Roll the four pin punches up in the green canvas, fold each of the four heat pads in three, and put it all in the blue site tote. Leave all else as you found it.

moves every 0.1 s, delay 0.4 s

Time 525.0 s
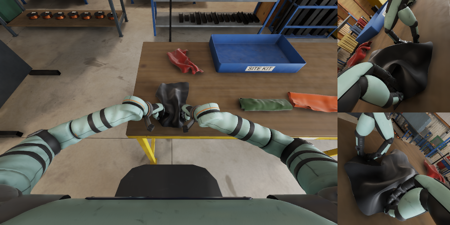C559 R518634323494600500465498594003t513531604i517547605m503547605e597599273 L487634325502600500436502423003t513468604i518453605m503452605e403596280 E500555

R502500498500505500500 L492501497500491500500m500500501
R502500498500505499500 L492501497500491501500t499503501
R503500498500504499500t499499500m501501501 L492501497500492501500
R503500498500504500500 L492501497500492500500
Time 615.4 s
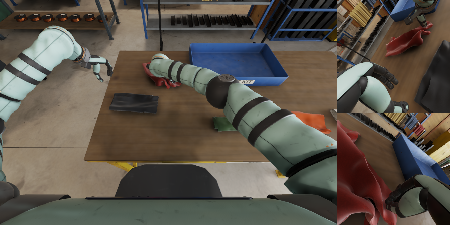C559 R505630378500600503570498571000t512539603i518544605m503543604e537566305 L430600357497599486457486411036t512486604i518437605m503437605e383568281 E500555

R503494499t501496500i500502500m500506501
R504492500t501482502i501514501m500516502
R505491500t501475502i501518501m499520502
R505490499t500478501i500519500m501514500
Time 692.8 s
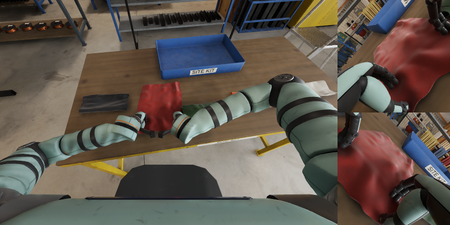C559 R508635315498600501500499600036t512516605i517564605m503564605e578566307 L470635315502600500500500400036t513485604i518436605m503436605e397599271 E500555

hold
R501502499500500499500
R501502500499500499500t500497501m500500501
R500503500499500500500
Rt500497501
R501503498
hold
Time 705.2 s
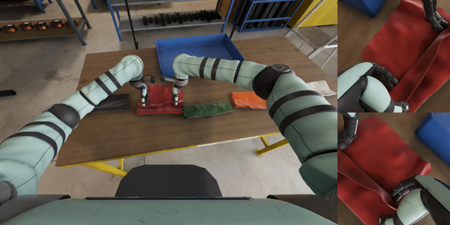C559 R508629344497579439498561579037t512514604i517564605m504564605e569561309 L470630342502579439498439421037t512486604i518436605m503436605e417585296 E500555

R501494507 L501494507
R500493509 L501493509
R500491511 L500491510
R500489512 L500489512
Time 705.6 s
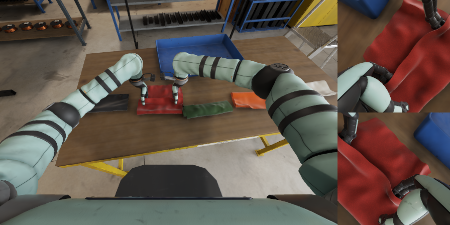C559 R508629345497579439498561579037t512514604i517564605m504564605e568561309 L470628344503579439498439421037t512486604i518436605m503436605e417584297 E500555

R500488511 L500489512
R501492506 L500492507
hold
hold
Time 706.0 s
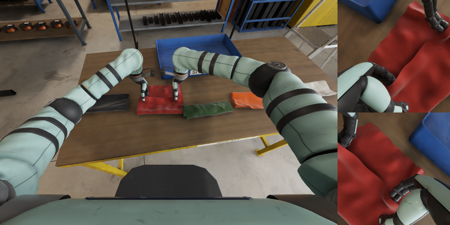C559 R508626350497579438498562579037t512514604i517564605m504564605e565560310 L470626348503579438498439421037t512486604i518436605m503436605e420582299 E500555

hold
R500496502503500500500 L501496501504500500500
R500494505506500500500 L501493505507500500500
R501492508510500500500 L501492507510499500500
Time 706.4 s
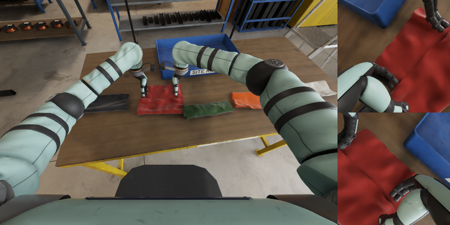C559 R508623353497579438498562579037t512514604i517564605m504564605e563558310 L470623352502579438498439421037t512486604i518436605m503436605e422579301 E500555

R501492509513501500500 L501492508512499500500
R501493509513501500500 L502493509513499500500
R501495510513500500500 L502495509513500500500
R500497509513500500500 L502497508513500500500
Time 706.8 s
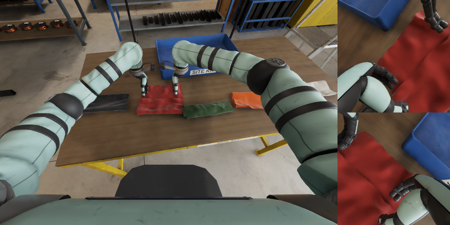C559 R508622355497581442498558582037t512514604i517564605m504564605e564558310 L470622353502582443498443418037t512486604i518436605m503436605e421579301 E500555

R500498509513501500500e504497500 L502498508514499500500
R501500509513501499500 L502500507514499500500
R500502508514500499500 L501502507513500501500
R500504508514500500500 L502503507513500501500
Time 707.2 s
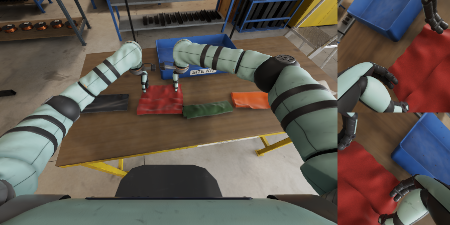C559 R508620360497591459499541591037t512514604i517564605m504564605e567556311 L470620358503591460498460408037t512486604i518436605m503436605e418580300 E500555

R501504508513500500500 L502505507513500500500
R501505507511500499500 L502506506512499500500
R500505505509501500500 L502505504510499500500
R500504503507501500500 L501504503508500500500
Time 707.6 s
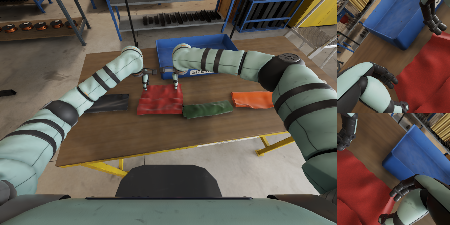C559 R508621365498598479500521598037t512514604i517564605m504564605e570555310 L471621363503598479499479402037t512486604i518436605m503436605e416583297 E500555

R500503502506500500500 L500503502506500500500
hold
L501499499
hold
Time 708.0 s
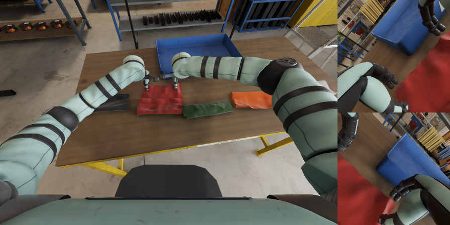C559 R508624370498600495500505600037t512514604i517564605m504564605e570558310 L472624367503600497500497400037t512486604i518436605m503436605e415587294 E500555

hold
hold
R500501499 L500500500
R500504500 L501503502
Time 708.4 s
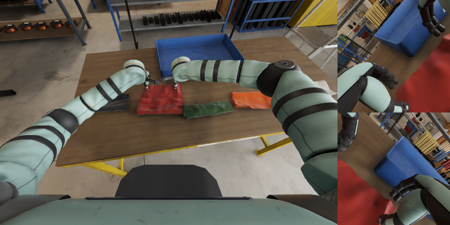C559 R508625371498600501500499600037t512514604i517564605m504564605e570559310 L472625368503600502500502400037t512486604i518436605m503436605e415588294 E500555

R500506501 L501506504
R500508501 L501508504
R500509500 L501509502
R501508500 L501509501
R500507499 L500507500
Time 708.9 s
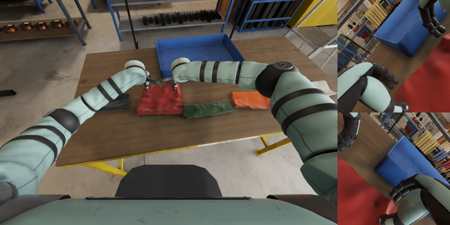C559 R508627371498600501500499600037t512514604i517564605m504564605e570560309 L472627369503600502500502400037t512486604i518436605m503436605e416588294 E500555

R500506499 L500506499
R500505499 L500505499
R500503499 L500503499
hold
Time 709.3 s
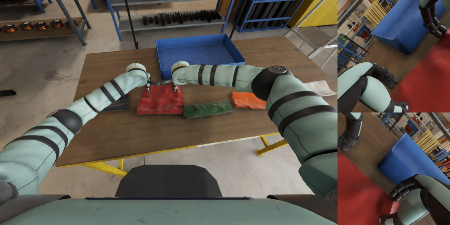C559 R508631372498600500500500600037t512514604i517564605m504564605e568562309 L473631370503600502500502400037t512486604i518436605m503436605e417589294 E500555

R501499499
hold
hold
hold
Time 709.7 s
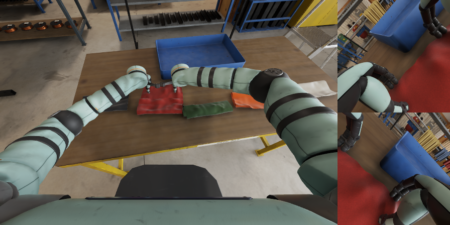C559 R508634372498600500500500600037t512514604i517564605m504564605e568564309 L472634370503600502500502400037t512486604i518436605m503436605e418590293 E500555

R500500499 L500500499
R500502499 L500502499
R500503499 L500503499
R500503498 L501503499
L501504499500500501500t501500500
R500503499 L500504499
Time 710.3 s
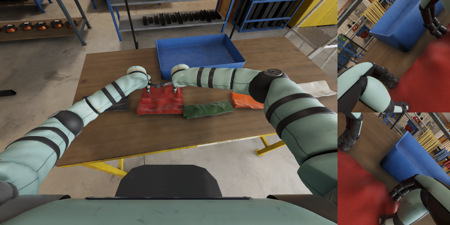C559 R508634372498600501500499600037t512514604i517564605m504564605e567564309 L472634370503600502500502400037t512486604i518436605m503436605e418590293 E500555

R500503500500500499500i500500501
R500504499m500500501 L500504500500500500500
R500503499t501500501 Lt502501501m500501500
Ri501500500
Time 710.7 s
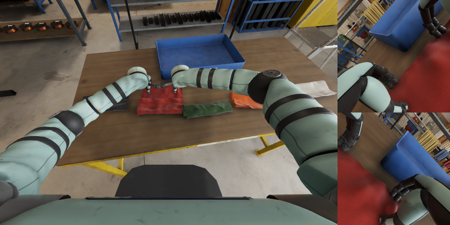C559 R508635373498600501500499600037t512515604i517564605m504564605e567565309 L473635371502600502500502400036t512485604i518436605m503435605e418590294 E500555

Rm499500501 Li500501500
hold
hold
Rt500506500i500494500m500494500 L500504499t501495500i500505500m500505500
Rt500512500i499489500m500489500 L500503499t501489500i500511500m500511500
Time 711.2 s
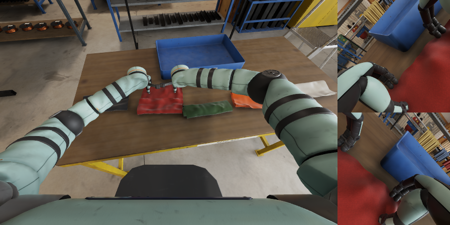C559 R508635373499600501500499600037t513515605i518564606m504564605e567565310 L473635371503600502499502400036t512485604i518436605m503436605e418590294 E500555

R501503499t500513500i499488500m500488500 Lt501488500i500512500m500512500
Rt501509499i500490500m500491500 Lt501488500i500512500m500512500
R500502500t501509498i500495499m500497499 Lt500490500i500506500m500505500
Rt501514496i500492497m501496498 Lt500496500i500504500m500504500
R500502500t501516495i499491497m501496498 L500503500t501496499i500504499
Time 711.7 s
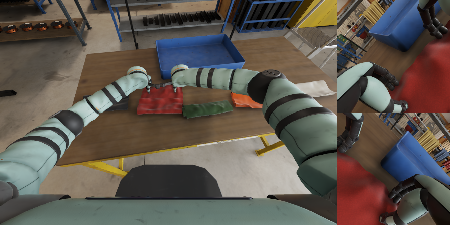C559 R508634373498600501500499600026t512518605i518557606m503557605e567565310 L473634371503600502499502400026t512482605i518443606m503442605e418590294 E500555

Lt501491497i500508498m500504499
R500501499t501508497 Lt502485495i499511496m500505498
R500502499 L499502499t502485495
Rt502506498m500498500
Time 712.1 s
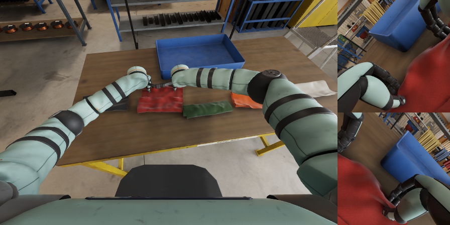C559 R508635372498600501500499600007t513530603i518549604m504551604e567565309 L473634371503600502499502400011t512475605i518450606m503450605e418590294 E500555

L500502499t501490497
L500503499
Ri500495498 Lm501503499
Rm500498499 Li500507498
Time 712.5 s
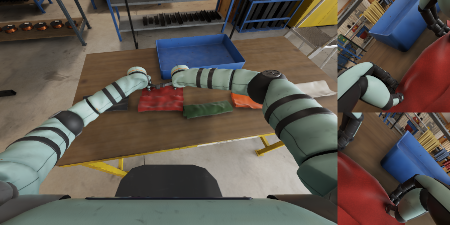C559 R508635372499600501500499600000t512535602i517546604m504549604e567565309 L473635371503600502500502400001t513469603i517455604m503453604e418590294 E500555

R500503499 Lt501491497
Lt501492497i500506498m500503499
L500504499t500493498
Lt500495499i500504499m500502500
L500503499t500496499i500503499
hold
R500502499 Lt500497500i500502500m500501500
L500504499t500498500i500501500
Lt500499500
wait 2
Rm500498500 Lt500496499i500503499m500502500
Rt501505499i500496499 Lt500491497i499506498m500504499
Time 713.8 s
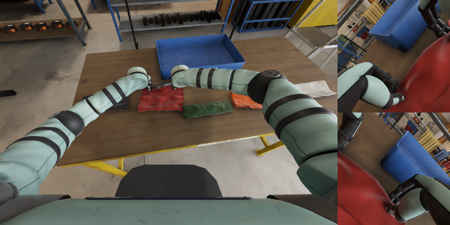C559 R508635373499600501500499600000t512535602i517546604m504548604e567565309 L473634371503600503500503400002t513469604i518456605m504454605e418591294 E500555

Lt501490496i499507497
hold
Lt501490497
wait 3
R500500499 L500501499
R500497499 L500498499
R500493499 L499494499
R500490498i500495498 L499491499
R500488497 L500488497
R501487496 L500488496t501490497
L501492497
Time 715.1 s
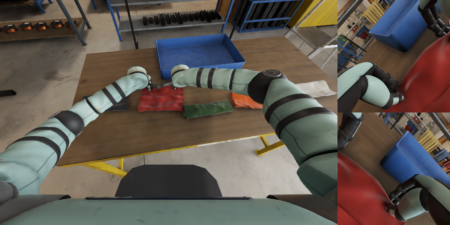C559 R508634372499600501500499600000t512535602i518547604m504548604e567565309 L473634371503600502499502400001t513469604i517457605m504454605e418590293 E500555

R500497498
Lm500503499
hold
hold
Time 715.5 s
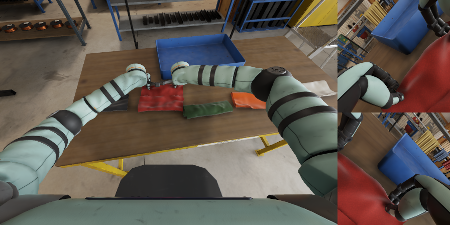C559 R508630371499600501500499600000t512535603i518547604m504548604e569563309 L472630370502600502500502400000t513469604i517456605m504455605e417590293 E500555

Li500508497m500503498
L500498499
R500495498502500500500 L499495499501499501500
R500491496503500501500 L499491498502499500500
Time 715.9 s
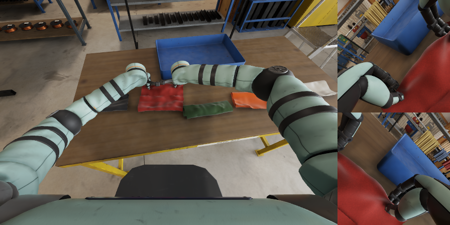C559 R508630371499600501500499600000t513535603i518547604m504548604e569562309 L473630370503600502500502400000t513468604i517456605m503456605e417590293 E500555

R500488493504500501500 L499488495503500500500
R500487491506500501500 L498487493504500500500
R500488490506500501500 L498488493505499500500
R501490489506500501500 L498490492506499500500
R501492487506500500500 L499492490506500500500
